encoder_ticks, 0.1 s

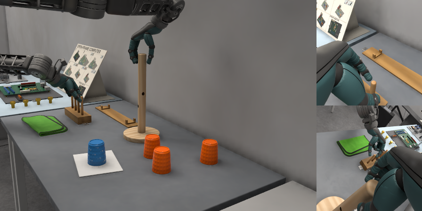R joints 84 5 -75 27 109 -98 -97, 636 -77 1095, -1 -5 -100, -51 86 -3, 39, tips 15 20 124, 21 74 125, 4 74 125, -13 74 122. L joints 12 42 -48 116 -12 -78 129, 505 204 907, 49 -30 -82, -51 -86 0, 15, tips 15 -25 124, 16 -68 125, 6 -44 74, -10 -40 66. Torso joints 453. Base. Camera 7 -1094 1262, 55 79 -27, 82 -56 2
2999,2104,1192,2350,3287,936,947,39,15,20,124,21,74,125,4,74,125,-13,74,122,2190,2521,1497,3366,1913,1155,3510,15,15,-25,124,16,-68,125,6,-44,74,-10,-40,66,453,0,0,2048

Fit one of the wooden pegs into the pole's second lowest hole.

2999,2104,1192,2349,3287,936,947,39,15,19,124,21,73,125,3,74,125,-13,74,122,2192,2519,1496,3364,1914,1155,3509,9,15,-31,124,16,-64,125,6,-44,75,-10,-40,66,453,0,0,2048
